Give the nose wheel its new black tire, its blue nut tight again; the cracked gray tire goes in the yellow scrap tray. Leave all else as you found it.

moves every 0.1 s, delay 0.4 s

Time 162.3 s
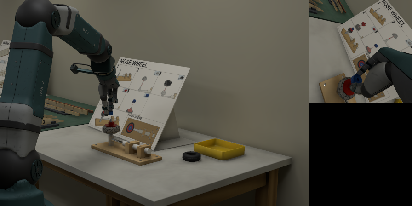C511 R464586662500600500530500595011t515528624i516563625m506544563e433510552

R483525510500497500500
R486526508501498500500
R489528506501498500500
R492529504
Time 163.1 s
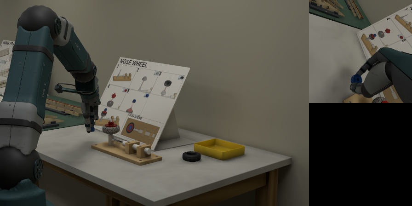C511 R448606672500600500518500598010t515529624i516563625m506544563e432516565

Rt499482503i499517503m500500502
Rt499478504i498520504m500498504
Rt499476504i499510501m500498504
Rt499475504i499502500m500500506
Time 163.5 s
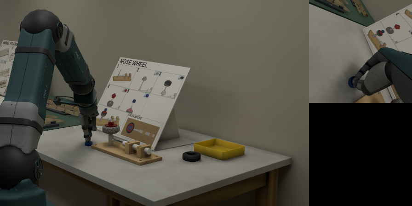C511 R447612672500600501517499598000t516540621i517553622m506544565e432517567

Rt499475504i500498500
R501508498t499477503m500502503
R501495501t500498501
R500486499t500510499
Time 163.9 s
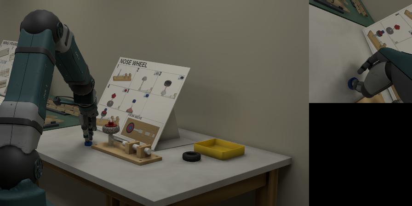C511 R447612673500600501518499598009t516533621i515573626m507542569e432517568

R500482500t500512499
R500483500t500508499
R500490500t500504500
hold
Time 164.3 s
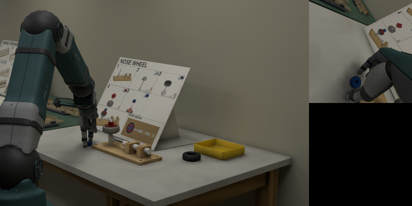C511 R447613672500600500517500598033t515510625i515571626m507544574e432517568

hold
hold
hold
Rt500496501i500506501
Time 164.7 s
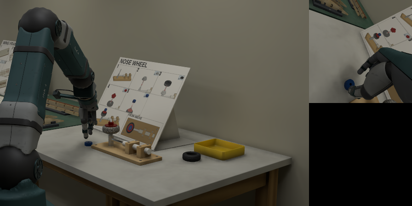C511 R447607672500600500517500598021t515522624i515571626m507544574e432516565

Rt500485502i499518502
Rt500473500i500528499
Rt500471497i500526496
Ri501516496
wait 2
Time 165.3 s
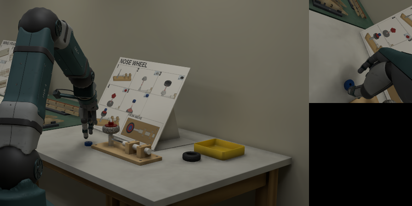C511 R447607672500600500517500598036t515513626i514584628m507544574e432516565

Ri500501500
hold
hold
hold
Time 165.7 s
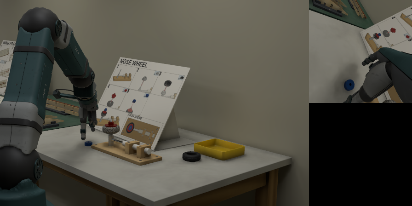C511 R447607672500600500517500598070t515489623i515605624m507544574e432516565

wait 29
R501499499t500502501i500498501
R503495498500501500500t501515501i500483499
R506490497t501516499
R507487496500502500500t500512498i500487495
R508487495t500508493i501487484
R508488495500502500500t500511486i501488485
R508489495t501510486i501491490
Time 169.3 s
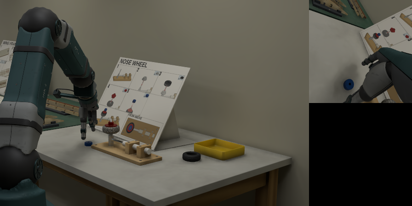C511 R448606672500600500518500598064t515493624i515600625m507544574e432515565

R508489495500501500500t501511489i501493497
R509489495500502500500t501510495
R510489495500502500500t499500500i500498499
R510489494500502500500t500501500i500499500
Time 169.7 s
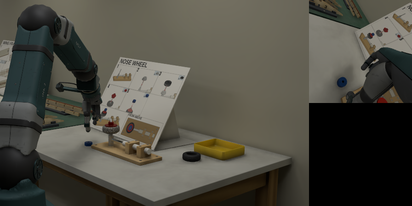C511 R451601670500600500520500598035t516510617i516577610m507544574e432514561

R510490494500502500500t500502499
R510491494499502500500
R510491494499502500500t500500499i500498500
R511492493500502500500t500502499i500496499m500500499
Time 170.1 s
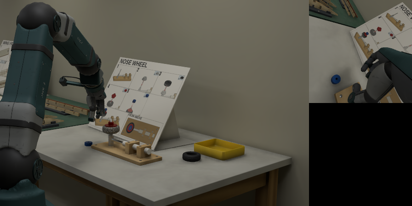C511 R455595668500600500523500597023t516520607i517571607m507544574e433512558

R512493493500503500500t500501500i500499500m499500500
R512494493500503500500i500501500m500500501
R513496493500503500500
R513499493
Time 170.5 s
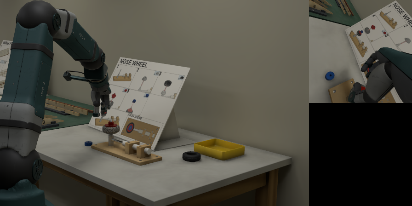C511 R459591665500600500527500596019t516522606i517570607m507544574e433511555

R511505494500502500500
R509509495500502500500
R506512497
R502514498t501504500i501495500
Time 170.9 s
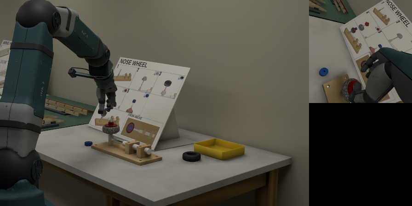C511 R465589662500600500531500595018t516524606i517570607m506544575e434511553

R500515499
R500513500t501504500
R500508500i500495500
R500503500t500502500
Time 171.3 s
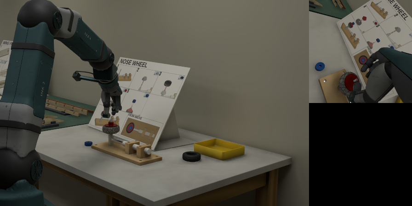C511 R468593661500600500533500595018t517524606i517570607m507544575e434511554

Rt500502500i500496500
Rt500503500i500495500
Rt500504500
Rt500499500i500500499
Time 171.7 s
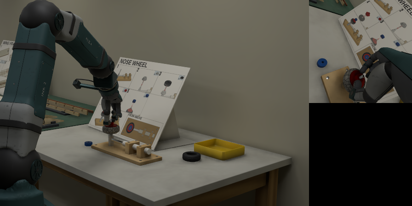C511 R468598661500600500533500595011t518528606i518564607m507544575e435511555

Rt500502499i500498498m500500498
Rt501504498i501496498m500500497
Ri501496498m500500497
Rt500505498i501494498m500500497
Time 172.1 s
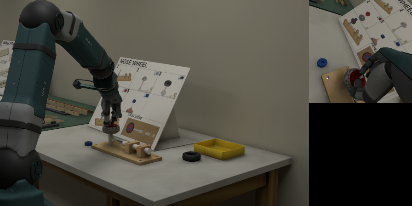C511 R467598661500600500533500595007t517531607i518560608m507544575e435511555

R500498500t500503499i501495499m500500497
R500489500t499501499i500496499m500500497
R500479499t500501499m500500497
R500473499m500500497
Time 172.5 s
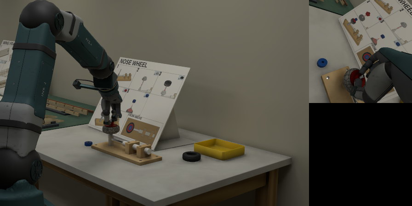C511 R468598661500600500533500595006t518532606i518560608m507544571e435511555

R498474498
R491486490500499500500
R484498483500498500500
R481508480500498500500
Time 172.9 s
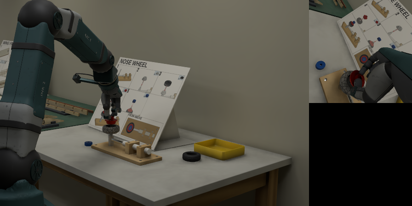C511 R467592660500600500533500595006t518532606i518560608m507544568e434511553

R482515481500498500500
R483520483499498500500
R484523485499498500500
R487526487500498500500
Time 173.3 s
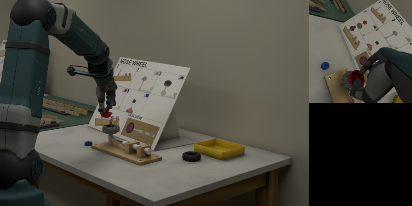C511 R462588654500600500530499595006t518532606i518560608m507544566e431508545

R489528489500498500500
R491529491
R493529494
R496528496500499500500
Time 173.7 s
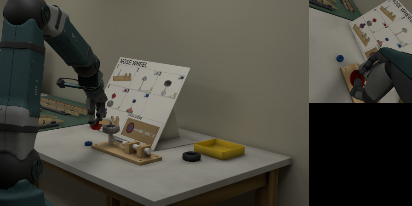C511 R456596648500600500528500596006t518532606i518560608m507544566e429507542

R498524498i501497498
R499515500t500501500i500499500
R500507500t500499500i500501500
Rt500496501i500503500
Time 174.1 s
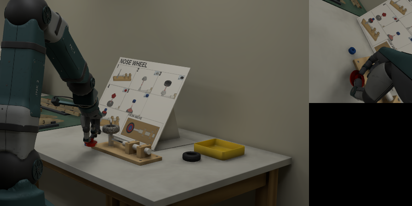C511 R453609644500600500526500597006t518532606i518560608m507544566e430508544

Rt499494501i499505500
R500501500t499493500i499508499m500500504
Rt499498499i499505499m500500505
Rt500500499m500500506
